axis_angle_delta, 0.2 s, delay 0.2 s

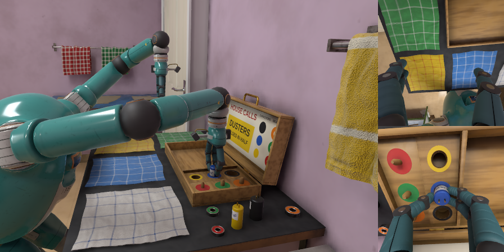R 636 -114 58, 1 1 -100, -13 99 1, 21, tips 0 -20 146, 12 20 147, -12 18 147. L 467 241 247, 0 0 -100, 0 -100 0, 126, tips 0 75 145, 12 -74 147, -12 -74 147. Base. Camera 445 -901 413, 12 96 -25, 99 -12 2

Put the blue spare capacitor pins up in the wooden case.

right position: 0.0 -0.1 -0.2; rotation: -0.75 0.66 0.01 0.2; gripper: 3.1; thumb: 0.0 -0.5 0.0; index: 0.0 0.5 0.0; middle: 0.0 0.6 0.0
left position: 0.0 0.0 0.0
